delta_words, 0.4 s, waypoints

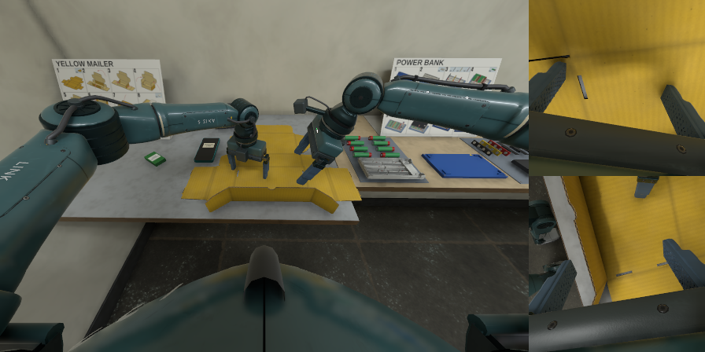R 97 315 351, -39 91 9, 6 -7 100, 100. L -53 423 439, 0 100 1, 93 0 -36, 110. Base. Head 0 46. Camera 438, 0 72 70, 100 0 0

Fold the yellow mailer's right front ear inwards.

R right 21 down 7 near 40 tipright 8 close 40 L left 2 down 15 near 3 cw 1 tipleft 2 open 1 B500500500
